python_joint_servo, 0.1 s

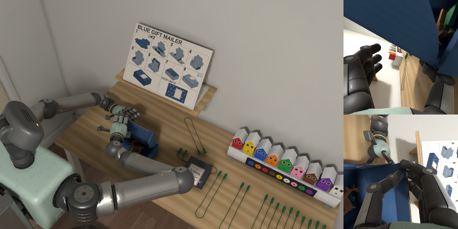R joints 85 44 -116 133 26 -56 83, 555 1 1013, 83 50 -26, 31 -3 95, 0, tips 0 -3 143, 23 8 147, 0 13 147, -23 6 147. L joints 65 18 -91 36 -20 79 59, 644 -2 886, -16 -99 0, -23 4 -97, 79, tips 0 49 145, 23 -47 147, 0 -48 147, -23 -48 146. Torso joints 686. Base. Camera -225 -720 2243, 57 32 -75, 52 -85 3
right.servo_j([1.483, 0.765, -2.016, 2.314, 0.450, -0.972, 1.451])
right.gripper.move(0.000)
right.move_thumb(0.000, -0.003, 0.143)
right.move_index(0.023, 0.008, 0.147)
right.move_middle(0.000, 0.013, 0.147)
right.move_ring(-0.023, 0.006, 0.147)
left.servo_j([1.138, 0.306, -1.580, 0.629, -0.346, 1.386, 1.030])
left.gripper.move(0.079)
left.move_thumb(0.000, 0.049, 0.145)
left.move_index(0.023, -0.047, 0.147)
left.move_middle(0.000, -0.048, 0.147)
left.move_ring(-0.023, -0.048, 0.146)
torso.move(0.686)
base.move(0.000, 0.000, 0.000)

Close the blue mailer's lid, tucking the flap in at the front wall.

right.servo_j([1.321, 0.712, -2.056, 2.255, 0.876, -0.889, 1.005])
right.move_thumb(0.000, 0.011, 0.135)
right.move_index(0.023, -0.007, 0.141)
right.move_middle(0.000, -0.001, 0.141)
right.move_ring(-0.023, -0.006, 0.142)
left.servo_j([1.137, 0.299, -1.583, 0.616, -0.344, 1.392, 1.031])
left.move_thumb(0.000, 0.050, 0.145)
left.move_middle(0.000, -0.047, 0.147)
